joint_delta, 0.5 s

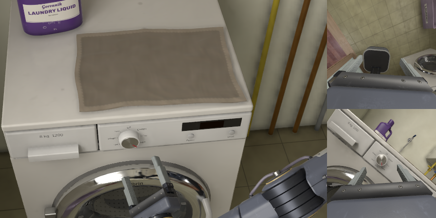R joints 43 90 -41 38 -71 89 91, 238 -757 757, -75 -63 21, -33 62 71, 90. L joints -43 41 -7 81 -12 70 42, 443 -55 975, 0 0 -100, 0 -100 0, 110. Torso joints 462. Camera 950 -486 1812, -64 -20 -74, -33 94 3

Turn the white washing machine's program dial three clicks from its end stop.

done
